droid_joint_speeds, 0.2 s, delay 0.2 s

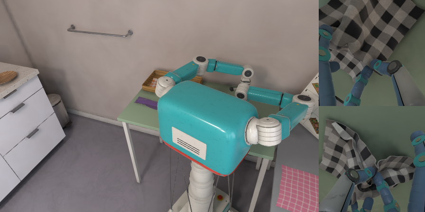R joints 80 28 -76 114 68 -88 12, 368 -22 84, 19 6 -98, 0 100 6, 0, tips 0 -3 123, 75 0 122, 0 8 124, -75 0 122. L joints 89 21 -83 65 107 -82 -24, 478 18 86, -22 -8 -97, -13 99 -5, 0, tips 0 6 123, 75 0 122, 0 -7 123, -76 0 122. Torso joints 421. Base. Camera -736 -462 1095, 55 56 -62, 66 -75 -9

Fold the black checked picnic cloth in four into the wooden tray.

[-0.01, 0.04, -0.02, 0.13, -0.14, 0.01, 0.10, 1.00, 0.000, 0.000, 0.000, 0.000, 0.000, 0.000, 0.000, 0.000, 0.000, 0.000, 0.000, 0.000, -0.02, -0.06, 0.05, -0.18, 0.10, -0.12, -0.17, 1.00, 0.000, 0.000, 0.000, 0.000, 0.000, 0.000, 0.000, 0.000, 0.000, 0.000, 0.000, 0.000, 0.000, 0.000, 0.000, 0.00]
